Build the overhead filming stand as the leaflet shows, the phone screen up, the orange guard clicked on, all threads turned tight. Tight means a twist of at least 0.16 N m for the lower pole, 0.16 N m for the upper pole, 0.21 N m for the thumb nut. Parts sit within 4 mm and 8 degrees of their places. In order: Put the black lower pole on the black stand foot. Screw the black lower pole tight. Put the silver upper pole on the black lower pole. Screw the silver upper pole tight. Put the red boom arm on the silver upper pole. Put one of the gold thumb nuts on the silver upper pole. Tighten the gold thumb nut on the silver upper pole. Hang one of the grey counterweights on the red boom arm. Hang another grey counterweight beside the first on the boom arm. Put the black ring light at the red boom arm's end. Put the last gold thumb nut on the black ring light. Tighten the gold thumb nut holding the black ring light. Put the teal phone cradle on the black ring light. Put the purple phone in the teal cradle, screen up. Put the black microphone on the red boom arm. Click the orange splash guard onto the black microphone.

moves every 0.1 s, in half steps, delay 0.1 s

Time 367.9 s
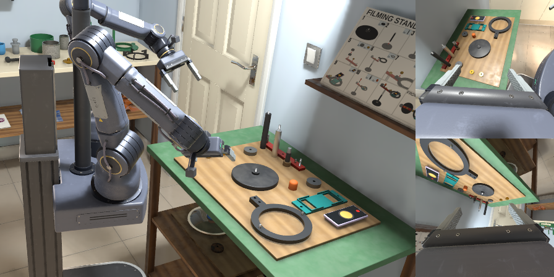C526 R521674569540565565409527531110e435591543 L497659681562564455430520432110e394594676

hold
R500494500 L500494500
R500482500e500484500 L500482500e500484500
R499468498e502466499 L498468501e500466500
R499456498e498458501 L498456501e497458499
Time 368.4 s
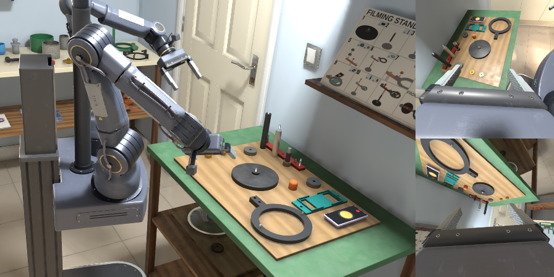C526 R521670569540565565409527531110e434587543 L497655681562564455430520432110e394590676

R498450501e492460503 L499450498e497460497
R498452501e494460502 L499452498e497460499
R498458501e500460500 L498458501e500460500
R500458500e500458500 L500458500e500458500
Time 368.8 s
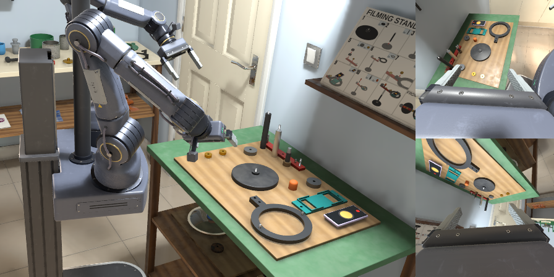C526 R521660569540565565409527531110e433579543 L497645681562564455430520432110e393581676

R500460500e502458499 L500460500e500460500
R500462500e502460499 L500460500e501460502
R500462500e502460499 L500462500e500460500
R497470499e506460498 L499470498e503460501
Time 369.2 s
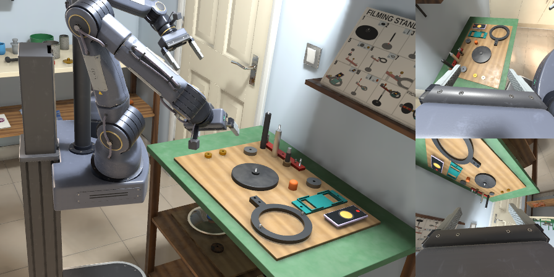C526 R521651569540565565409527531110e434570543 L497636681562564455430520432110e393573676

R497482499e509470497 L497482499e505470502
L498496501
R500500500
hold
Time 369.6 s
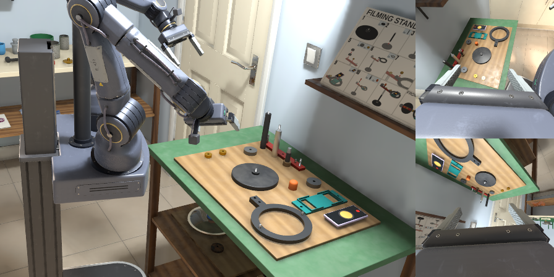C526 R521650569540565565409526531110e435566543 L497635681562564455430520432110e394569676

hold
hold
B500500502
B499499508
B499498516
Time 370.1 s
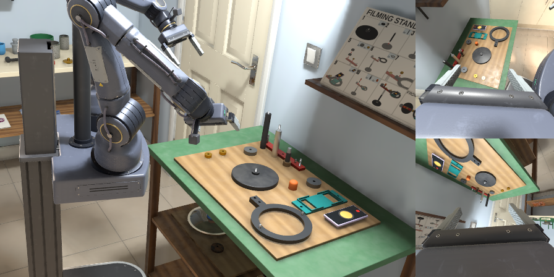C526 R521649570540565565408527530110e435566543 L497634681562564456430520431110e393569676

L499498498 B498496523
B498495530
B497495537
B497494544
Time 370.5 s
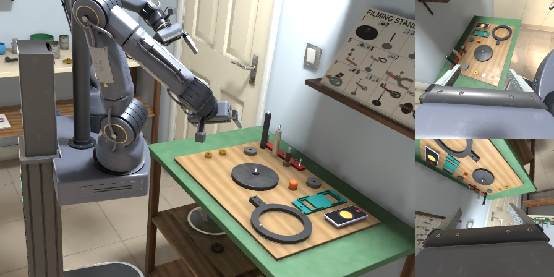C526 R523649575535565568406527523110e440566542 L490634684566564461436520426110e387569671

B496492550
B496491555
B495491560
B495491567
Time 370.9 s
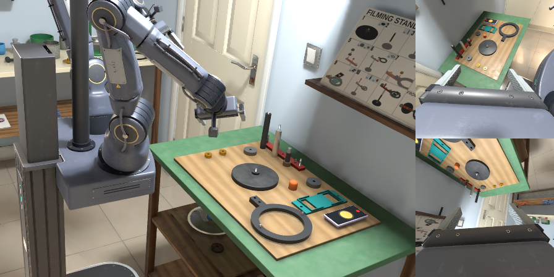C526 R526649590522565573404527505110e450566542 L474634691572564473450520416110e376569660

B495490570
B495489574
B495488576
B494488579
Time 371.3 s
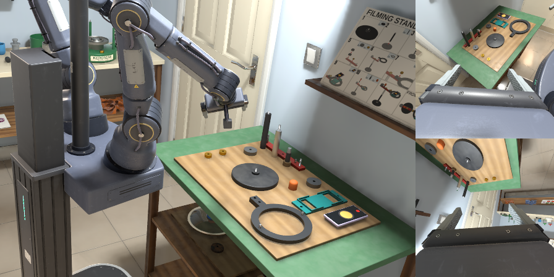C526 R527649606507565576405527486110e463566545 L456634695576564488468520407110e364569643

B494488580
B494488582
B494488583
B494488581
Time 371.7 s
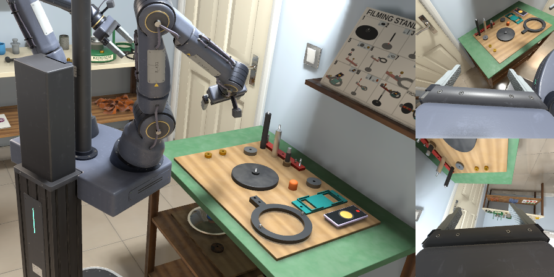C526 R523649626488565575411527463110e476566551 L432634695576564507492520402110e356569621

B494487580
B495488579
B495488577
B495489576
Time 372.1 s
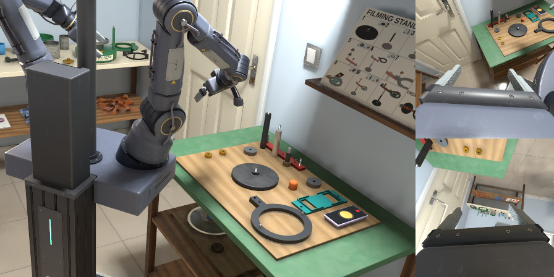C526 R514649644470565570423527442110e488566560 L409634689572564525516520403110e354569599

B495490571
B495490566
B495490563
B495491557
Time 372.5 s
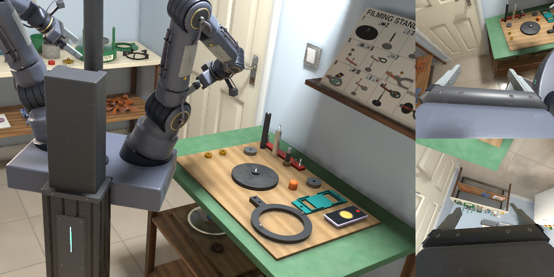C526 R503649658456565562437527427110e495566570 L391634679565564540536520409110e356569580

B496493551
B497494545
B497494539
B498495532
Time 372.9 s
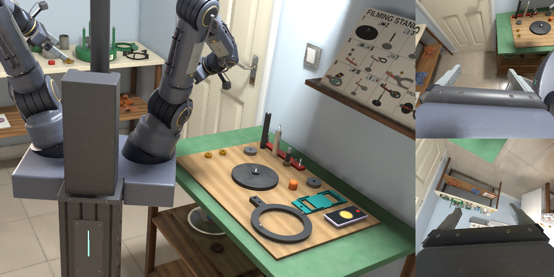C526 R493649667446565554450527418110e499566577 L379634669558564550551520416110e360569568

B498496525
B499498517
B499499511
hold
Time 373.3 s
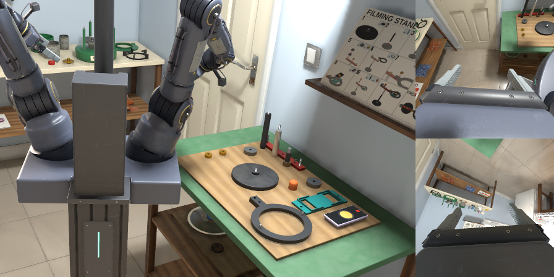C526 R489649669443565551454527415110e500566580 L375634665555564554555520419110e362569563

hold
hold
R510490498499498492460
R523484500498496482460
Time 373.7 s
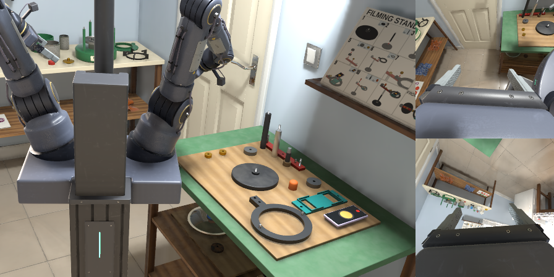C526 R489649670443565550455527415110e499566580 L375634665554564554556520419110e362569563

R536486504497494474460
R542490510496490467500
R548492514497488463460
R548494514497488463460
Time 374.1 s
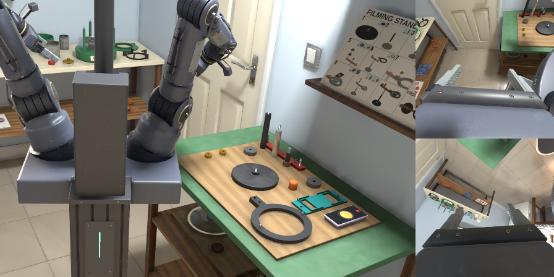C526 R497646671456577546467534412085e498566579 L375634665554564554556520419110e362569563

R548496514495486463463
R550498516495484463500
R549500516496484465500
R546498515496482467500
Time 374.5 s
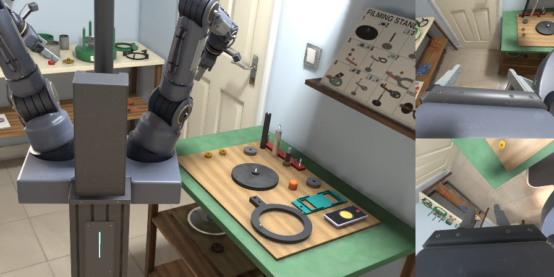C526 R508646675474588539487537408041e499565584 L375634665554564554556520419110e362569563

R546498515495480468500
R546498515495478470500
R545500518495476470500
R544500516495474470500
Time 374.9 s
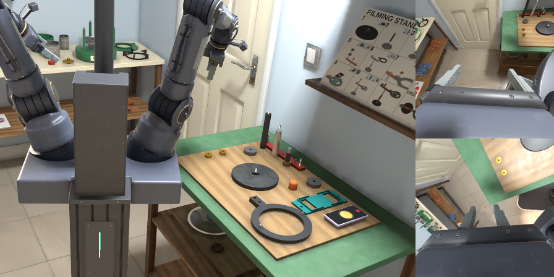C526 R519646679492594533514534407041e503565589 L375634665554564554556520419110e362569563

R544500516496472472500
R542500515495472476500
R540500515495472476500
R540500517495470476500
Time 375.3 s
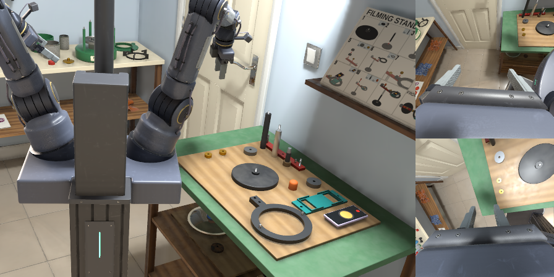C526 R527646682503596529537526411041e506565594 L375634665554564554556520419110e362569563

R538500516494468479500
R537500514495468481500
R538500516495468481500
R536502517493468481500
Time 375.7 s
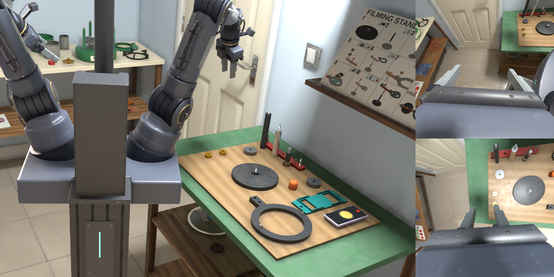C526 R536646686512595528561515422041e510566599 L375634665554564554556520419110e362569563

R535504515494468483500
R535504515494468483500
R533504514493468486500
R533504515493468488500
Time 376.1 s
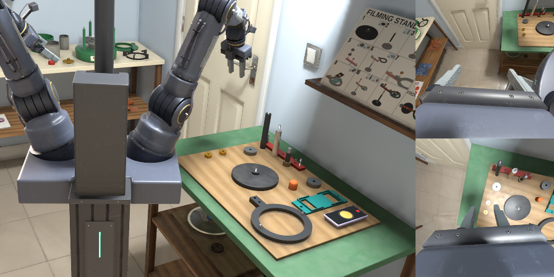C526 R544647690517595526580502440041e513567604 L375634665554564554556520419110e362569563

R533504515493466488500
R533506515493466488500
R533508515493466488500
R533510515493466488500
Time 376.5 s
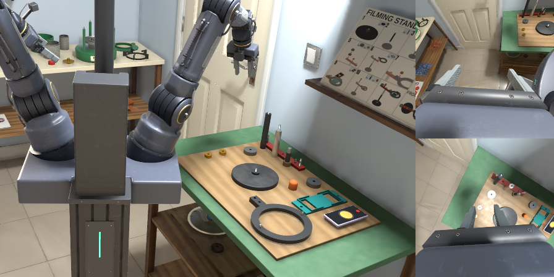C526 R551649694519595526592492462041e516569609 L375634665554564554556520419110e362569563

R535510515492466490500
R533510515493466492500
R534514517491466493500
R534516517491466493500
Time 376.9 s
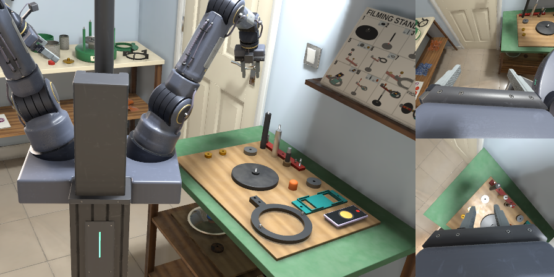C526 R559651698519595525598483488041e521572615 L375634665554564554556520419110e362569563

R535518519491466493500
R537520518492464495500
R537524518490464495500
R537528518490466497500e539534530
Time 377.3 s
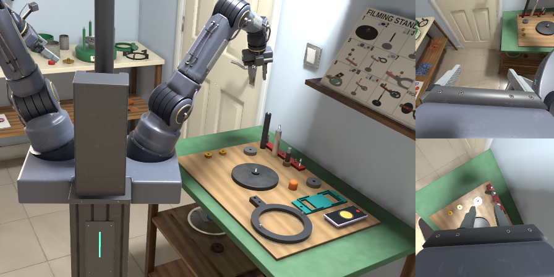C526 R567656703517596523597479516041e527577622 L375634665554564554556520419110e362569563

R539536520489466498500
R542542521487468500500
R540552522484468504500
R539562520483470506500
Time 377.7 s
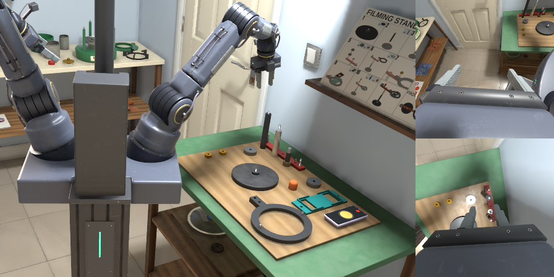C526 R576665708512598517589482542041e536588632 L375634665554564554556520419110e362569563

R533572515482474509500
R525576510480478509500
R512566504484484508500
R502550499488490507500
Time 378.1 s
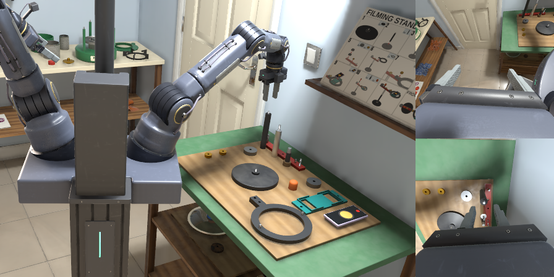C526 R582681711503600504580496560041e543605644 L375634665554564554556520419110e362569563

R499524496
R499504496498498501500
R499496496500500500500
hold
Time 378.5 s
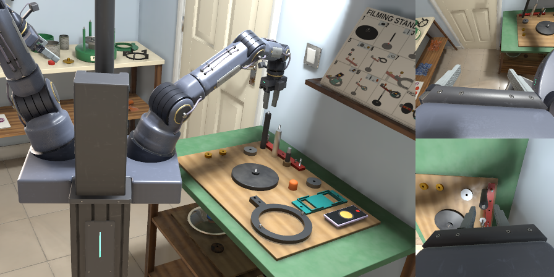C526 R582686711500600500578500563041e544608646 L375634665554564554556520419110e362569563

R499502498
R499520496
R497542492
R497554492
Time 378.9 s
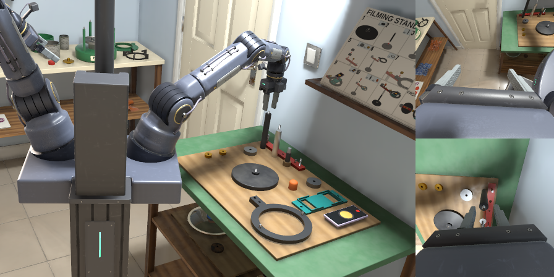C526 R582691711500600500578500562041e544609646 L375634665554564554556520419110e362569563

R499554496502500499500
R499548496
R499542496
R499528498
